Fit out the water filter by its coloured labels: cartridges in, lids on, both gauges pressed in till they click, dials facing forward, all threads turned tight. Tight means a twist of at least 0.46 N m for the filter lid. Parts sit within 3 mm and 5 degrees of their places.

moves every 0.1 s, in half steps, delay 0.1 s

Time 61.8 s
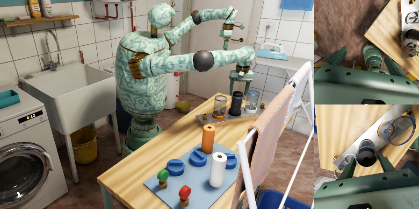C528 R613636527500600500401500516066e552576488 L612597608500600500473500404110e572554668

hold
R497470496
R492446489
R468458460
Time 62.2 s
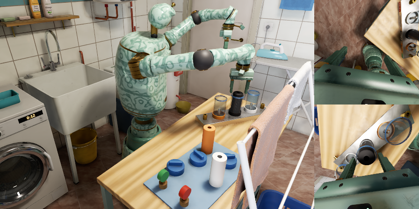C528 R613631526501600500401501516066e552574488 L612597608500600500473500404110e572554668

R444484427500500500503
R433500408
R433504408
R432506410
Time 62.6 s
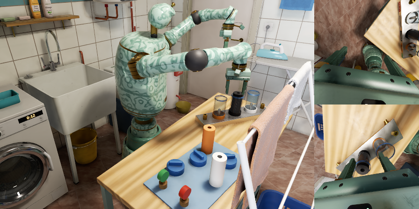C528 R602628511501600500401501516069e542570474 L612597607500600500473500404110e572554668

R432508412
R432508410
R433508408
R432508410
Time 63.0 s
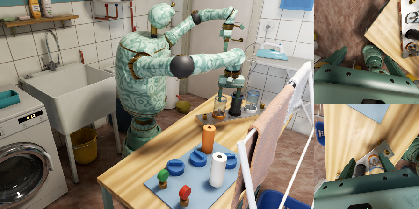C528 R589629494501600500401501516069e526571457 L612597608500600500473500404110e572554668

R432508410499500502503
R432508410
R432508410
R432510410
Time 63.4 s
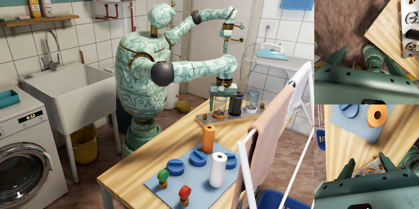C528 R573631471501600500401501516072e507574446 L612597608500600500473500404110e572554668

R435510413
R449510431
R463510451
R478508472
